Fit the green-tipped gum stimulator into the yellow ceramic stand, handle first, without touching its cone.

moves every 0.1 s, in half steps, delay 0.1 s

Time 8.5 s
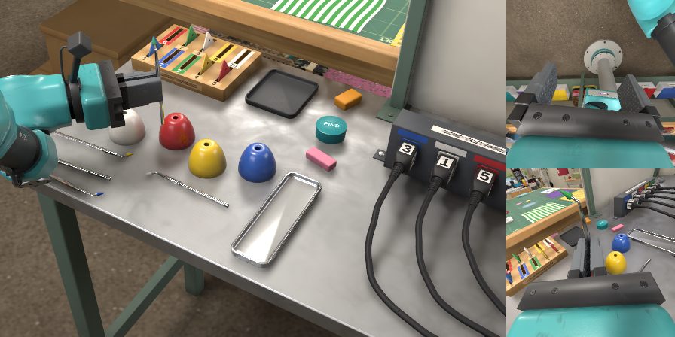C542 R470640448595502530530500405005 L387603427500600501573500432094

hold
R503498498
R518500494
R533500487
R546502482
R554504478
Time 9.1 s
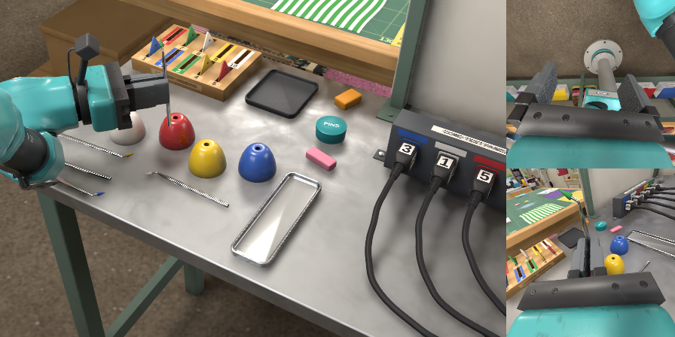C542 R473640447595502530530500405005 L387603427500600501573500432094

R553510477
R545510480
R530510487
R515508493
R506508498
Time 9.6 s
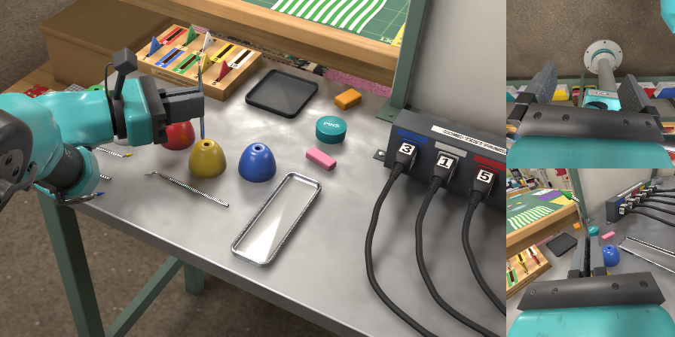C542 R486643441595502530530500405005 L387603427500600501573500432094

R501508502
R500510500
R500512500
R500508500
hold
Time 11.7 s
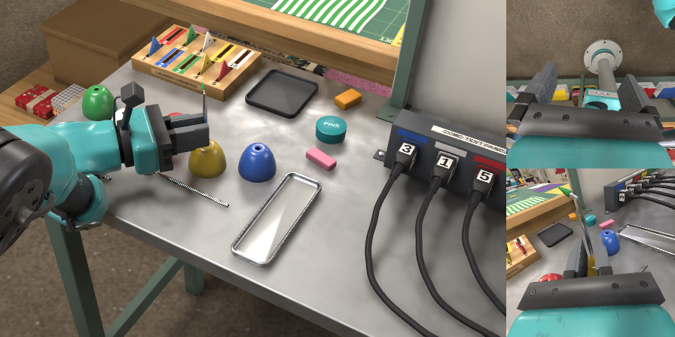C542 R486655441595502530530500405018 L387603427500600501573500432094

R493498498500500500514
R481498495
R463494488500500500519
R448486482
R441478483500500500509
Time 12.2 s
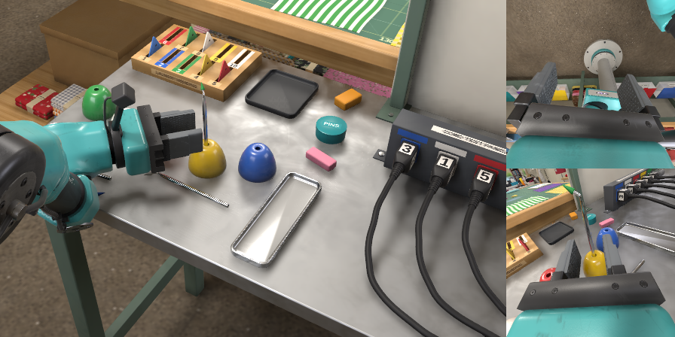C542 R482654440595502530530500405041 L387603427500600501573500432094

R442476484
R453476486
R463478488
R479484493
hold
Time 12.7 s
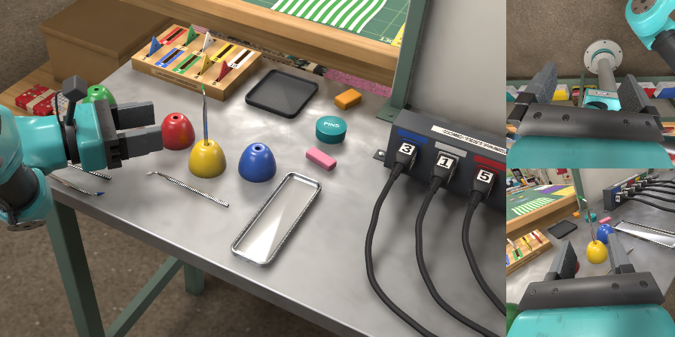C542 R468648435595502530530500405050 L387603427500600500573500432094

hold
R500500500
hold
hold
hold
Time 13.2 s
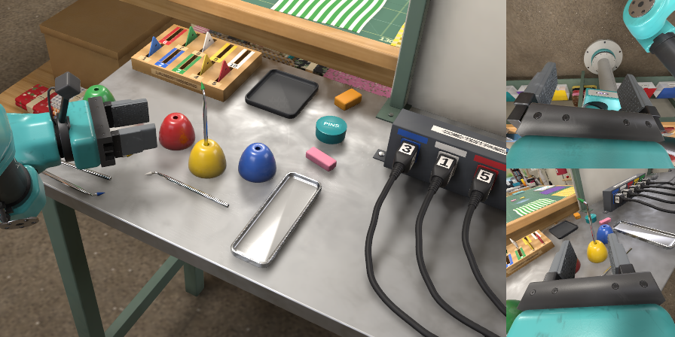C542 R467647435595502530530500405050 L387603427500600501573500432094

hold
hold
hold
hold
hold
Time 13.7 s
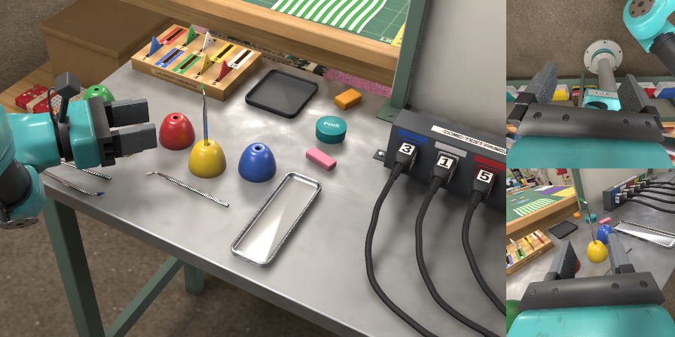C542 R467647435595502530530500405050 L387603427500600501573500432094

done
